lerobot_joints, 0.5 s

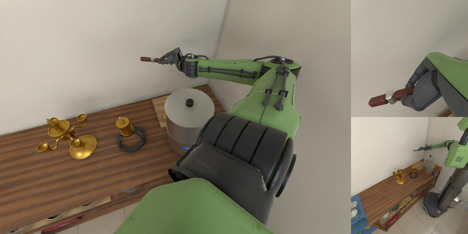R joints -18 77 101 -29 157, 553 -512 409, 84 32 -44, 35 -94 0, 6, tips 15 30 124, 16 58 125, 7 45 63, -10 43 56. Torso joints 865. Base. Camera 95 -56 848, 35 -44 -83, -78 -63 0
{"j1.pos": -17.5, "j2.pos": 76.6, "j3.pos": 100.6, "j4.pos": -29.1, "j5.pos": 156.6, "grip.pos": 7, "thumb_x.pos": 15.4, "thumb_y.pos": 29.9, "thumb_z.pos": 123.9, "index_x.pos": 16.1, "index_y.pos": 57.6, "index_z.pos": 125.3, "middle_x.pos": 6.5, "middle_y.pos": 45.1, "middle_z.pos": 62.8, "ring_x.pos": -10.0, "ring_y.pos": 43.4, "ring_z.pos": 55.9, "t1.pos": 864.8, "forward.pos": 0.0, "left.pos": 0.0, "turn_left.pos": 0.0}

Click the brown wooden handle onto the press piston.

{"j1.pos": -11.9, "j2.pos": 56.6, "j3.pos": 122.2, "j4.pos": -57.2, "j5.pos": 142.1, "grip.pos": 0, "thumb_x.pos": 21.3, "thumb_y.pos": 66.6, "thumb_z.pos": 106.8, "index_x.pos": 23.0, "index_y.pos": 23.6, "index_z.pos": 105.9, "middle_x.pos": 6.4, "middle_y.pos": 45.2, "middle_z.pos": 62.4, "ring_x.pos": -10.8, "ring_y.pos": 42.9, "ring_z.pos": 55.3, "t1.pos": 864.8, "forward.pos": 0.0, "left.pos": 0.0, "turn_left.pos": 0.0}
